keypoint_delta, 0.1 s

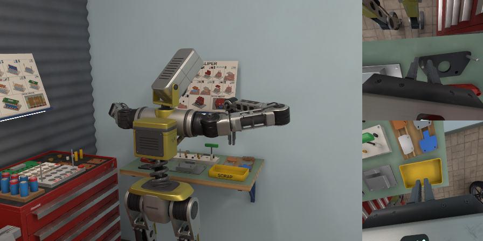R 257 470 1743, 5 99 13, 93 0 -37, 9. L -134 629 1843, -8 99 -10, -78 0 63, 22. Base. Camera 651, 0 20 98, 100 1 0

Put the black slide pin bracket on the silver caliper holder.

R500500500496500502504500499 L500500500517500486483500514 B500500500
